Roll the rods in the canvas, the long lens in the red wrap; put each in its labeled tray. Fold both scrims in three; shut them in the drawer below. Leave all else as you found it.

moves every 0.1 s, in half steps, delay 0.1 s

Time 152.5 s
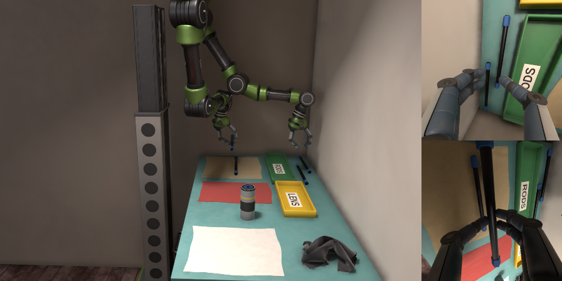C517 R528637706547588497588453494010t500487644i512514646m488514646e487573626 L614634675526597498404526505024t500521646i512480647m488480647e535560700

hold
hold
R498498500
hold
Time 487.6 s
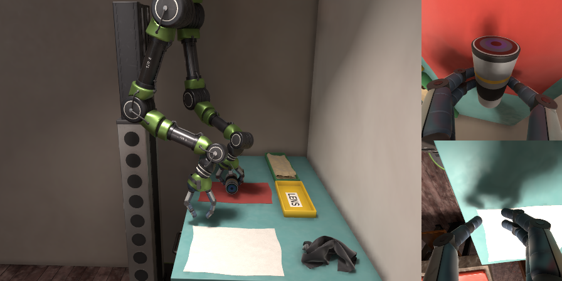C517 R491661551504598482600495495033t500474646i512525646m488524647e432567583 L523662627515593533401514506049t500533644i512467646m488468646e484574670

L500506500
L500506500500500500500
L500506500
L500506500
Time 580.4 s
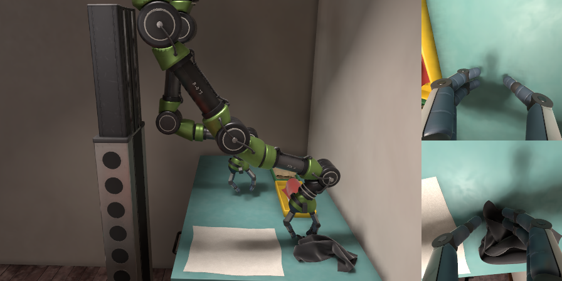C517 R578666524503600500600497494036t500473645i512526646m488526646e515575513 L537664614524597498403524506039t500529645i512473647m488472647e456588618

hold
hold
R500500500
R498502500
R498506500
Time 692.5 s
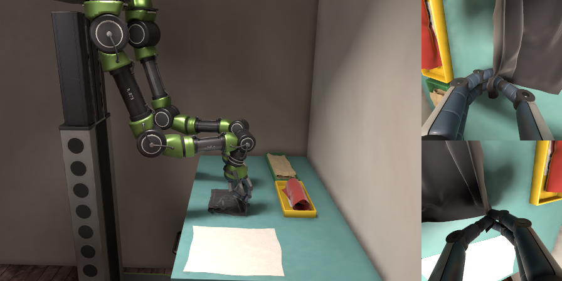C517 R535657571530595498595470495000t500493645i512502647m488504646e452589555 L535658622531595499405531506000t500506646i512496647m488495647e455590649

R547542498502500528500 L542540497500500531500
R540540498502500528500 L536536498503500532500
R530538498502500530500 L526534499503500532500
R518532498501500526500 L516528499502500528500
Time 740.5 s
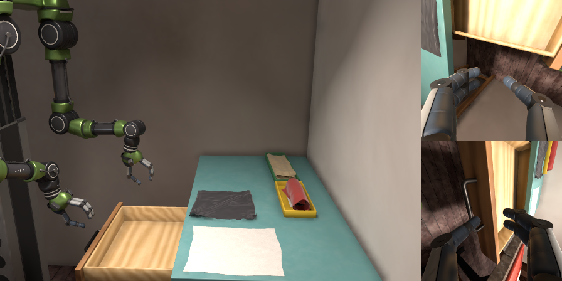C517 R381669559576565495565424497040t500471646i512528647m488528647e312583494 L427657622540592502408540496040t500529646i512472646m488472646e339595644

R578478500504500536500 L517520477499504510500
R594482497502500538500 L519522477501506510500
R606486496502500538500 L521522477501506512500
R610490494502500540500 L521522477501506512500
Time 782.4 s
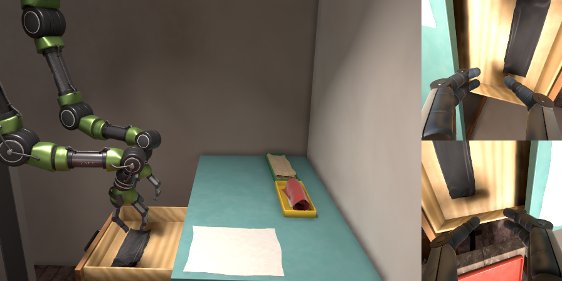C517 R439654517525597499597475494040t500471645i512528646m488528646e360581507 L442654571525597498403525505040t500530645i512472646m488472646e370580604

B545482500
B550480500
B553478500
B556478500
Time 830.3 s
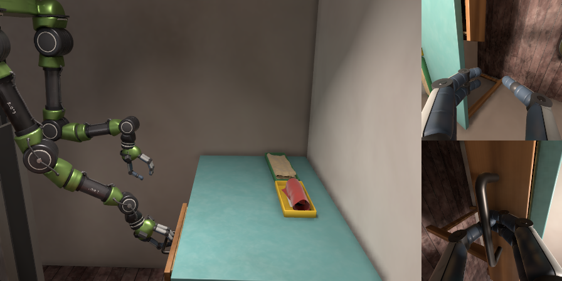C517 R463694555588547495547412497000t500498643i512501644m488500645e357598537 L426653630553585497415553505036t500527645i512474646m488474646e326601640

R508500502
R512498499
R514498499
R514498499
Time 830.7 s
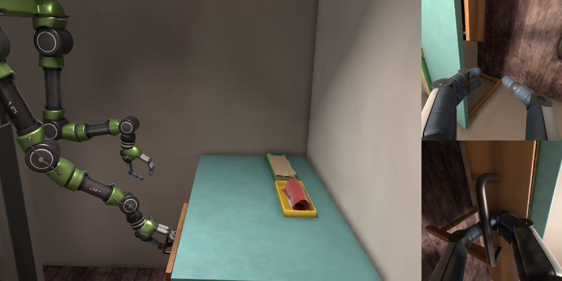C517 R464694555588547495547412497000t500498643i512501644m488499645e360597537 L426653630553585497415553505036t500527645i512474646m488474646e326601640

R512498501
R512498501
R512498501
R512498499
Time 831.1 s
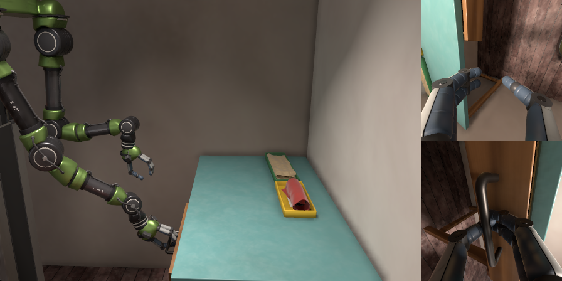C517 R467694554588547495547412497000t500498643i512501644m488499645e363596538 L426653630553585497415553505036t500527645i512474646m488474646e326601640

R512498499
R512498499
R514498501
R514498501
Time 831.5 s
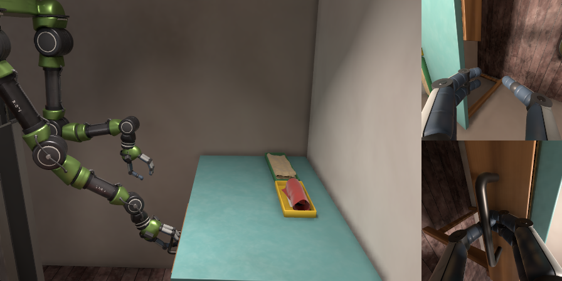C517 R469694554588547495547412497000t500498643i512501644m488499645e366595539 L426653630553585497415553505036t500527645i512474646m488474646e326601640

R512498501
R510498499
R508498500
R508500500
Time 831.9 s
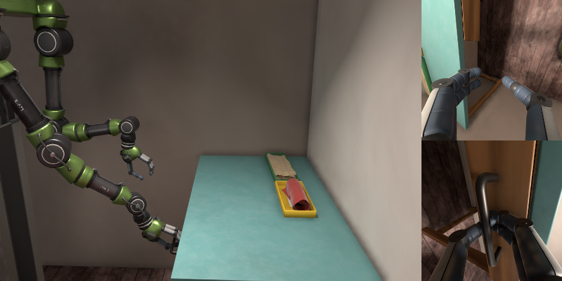C517 R471694554588547495547412497000t500498643i512501644m488499645e369593539 L426653630553585497415553505036t500527645i512474646m488474646e326601640

R508498500
R508498500
R506498500
R506498500
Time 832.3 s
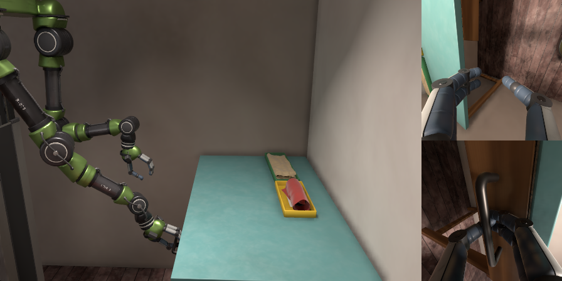C517 R472694554588547496547412497000t500498643i512501644m488499645e371592540 L426653630553585497415553505036t500527645i512474646m488474646e326601640

R506500500
R506498500
R508498502t500516490i500489494m500488492
R510498501
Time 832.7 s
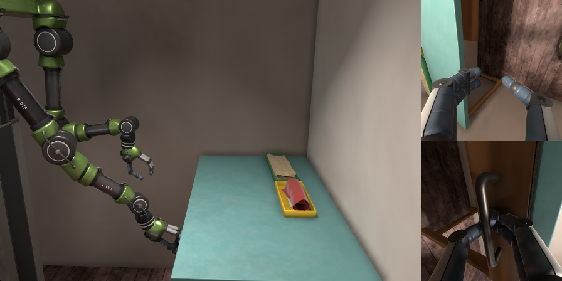C517 R473694554588547495547412497000t500498643i512501644m488499645e373591540 L426653630553585497415553505036t500527645i512474646m488474646e326601640

R500500500t500517490i500489494m500486492
Rm500487493
hold
Rm500487493
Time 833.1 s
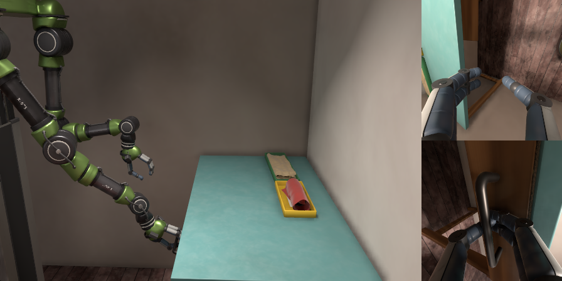C517 R473694554588547495547412497000t500499642i512501644m488500645e373591540 L426653630553585497415553505036t500527645i512474646m488474646e326601640

hold
R500498500
hold
R498498502t500512493i500493496m500492495
R496498502t500495500i500507501m500507500
R494498502t500480502i500517502m500520501
R492496502500502498500t500475503i500523503m500525502
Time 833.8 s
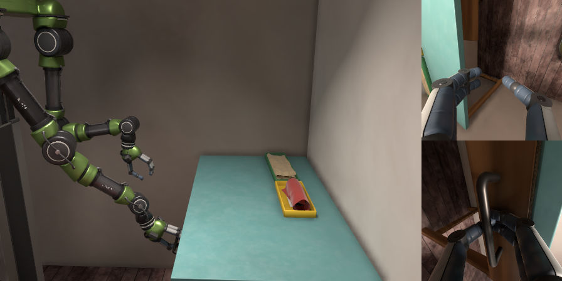C517 R472694554588547495547412497000t500493643i512505644m488504644e372592540 L426653630553585497415553505036t500527645i512474646m488474646e326601640

R490496503i500522503m500524503
R492494502t500488501i500523503m500523503
R496494502i500522502m500521502
R496496502500500500500i500520502m500519502
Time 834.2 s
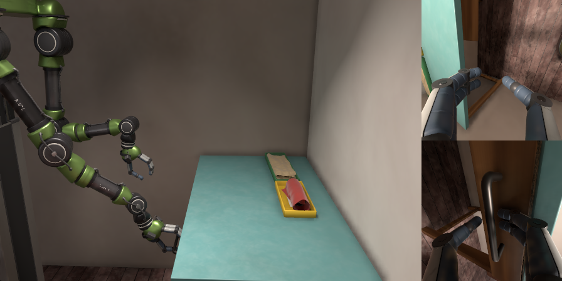C517 R470695554588547494546412497034t500472645i512523645m488523645e369593539 L426653630553585497415553505036t500527645i512474646m488474646e326601640

R498494504i500517502m500516502
R498494504i500515502m500514502
R498494504
R498494504m500511502
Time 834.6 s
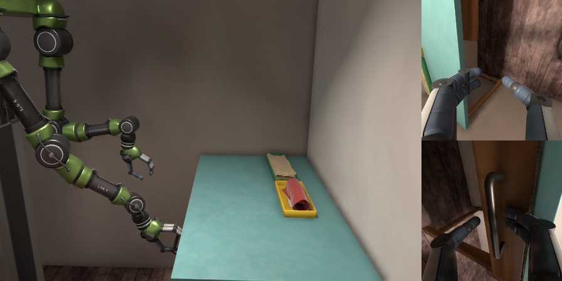C517 R469695554588547494547412497043t500471645i512531646m488531646e367594539 L426653630553585497415553505036t500527645i512474646m488474646e326601640

R496494504m500509502
R496496504i500508502m500507502
R496496502i500506502m500505502
Ri500503501m500503501
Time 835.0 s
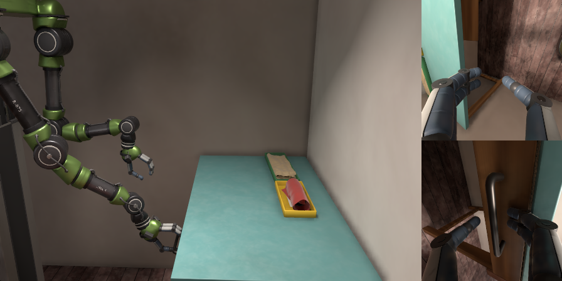C517 R468694554588547494547412497047t500471645i512535647m488534647e365595539 L426653630553585497415553505036t500527645i512474646m488474646e326601640

Ri500502501m500501501
Ri500500501m500500501
Ri500499500m500499500
Ri500499500m500499500
R498500502i500498500m500498499
R494500502i500498500
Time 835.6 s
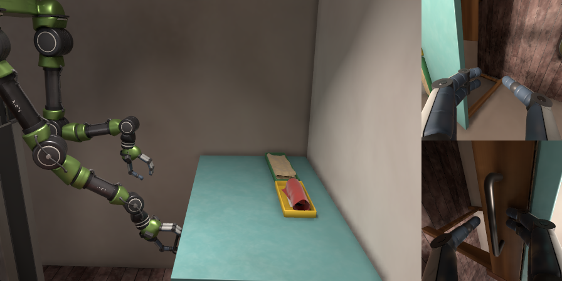C517 R468694554588546494546411497044t500471645i512532647m488532647e365595539 L426653630553585497415553505036t500527645i512474646m488474646e326601640

R490500503i500497500m500497499
R480496503
R470490504i500497499m500497500
R462484502
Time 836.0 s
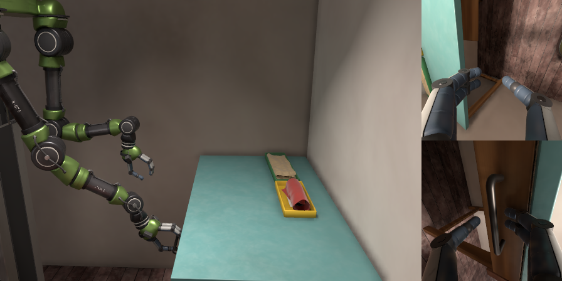C517 R466693555588547495547412497041t500471645i512529647m488529647e361597538 L427653630553585497415553505036t500527645i512474646m488474646e326601640

R456480500
R454476501500500502500
R450474499500500504500
R444468493500500506500
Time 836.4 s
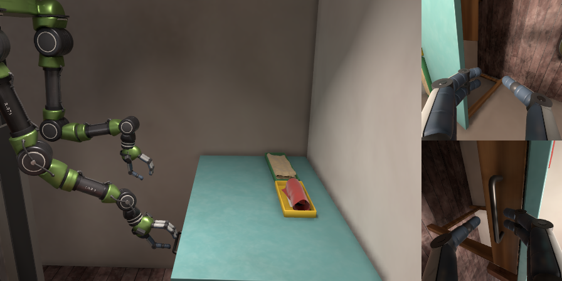C517 R459690555588548495548412497040t500471645i512528646m488528647e350600535 L426653630553585497415553505036t500527645i512474646m488474646e326601640

R437462485500500508500
R435454478501500510500
R434450474501500512500
R436448469501500516500
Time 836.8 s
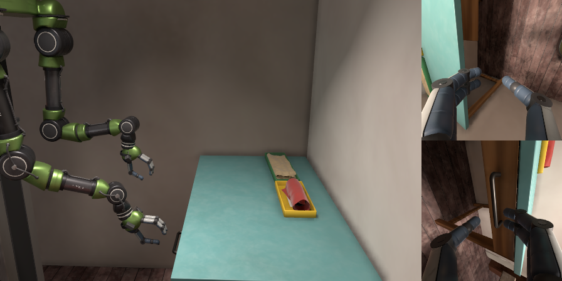C517 R448683552585553495553415497040t500471645i512528646m488528647e336602530 L426653630553585497415553505036t500527645i512474646m488474646e326601640

R438448467501500518500
R440448465501500520500
R444448465501500520500
R454456468501502518500
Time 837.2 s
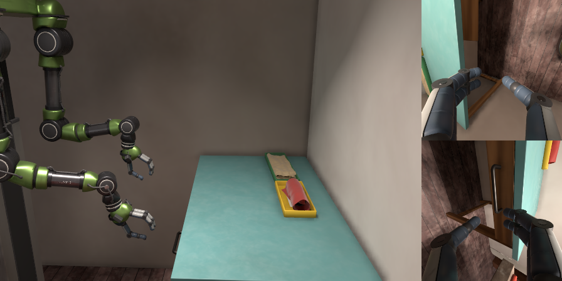C517 R438675546578562495562422496040t500471645i512528646m488528647e325602527 L426653630553585497415553505036t500527645i512474646m488474646e326601640

R467468476501502514500
R481482487
hold
hold
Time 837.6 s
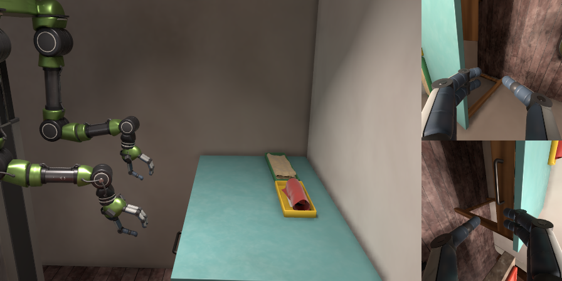C517 R433671543574567495567426495040t500471645i512528646m488528647e322601527 L426653630553585497415553505036t500527645i512474646m488474646e326601640

hold
hold
hold
hold
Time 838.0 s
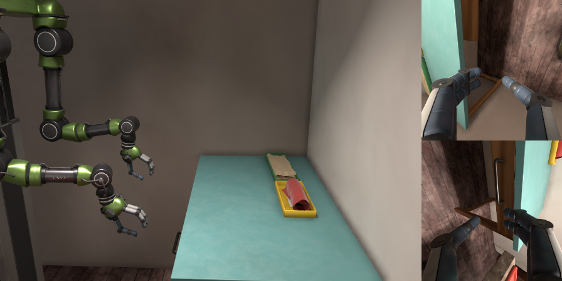C517 R433671543574567495567426495040t500471645i512528646m488528647e322601527 L426653630553585497415553505036t500527645i512474646m488474646e326601640

hold
hold
hold
hold
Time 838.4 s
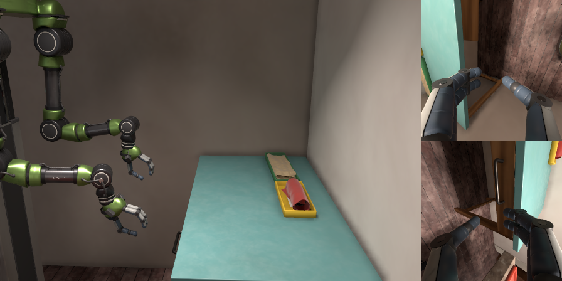C517 R434671543574567495567426495040t500471645i512528646m488528647e322601527 L426653630553585497415553505036t500527645i512474646m488474646e326601640

done
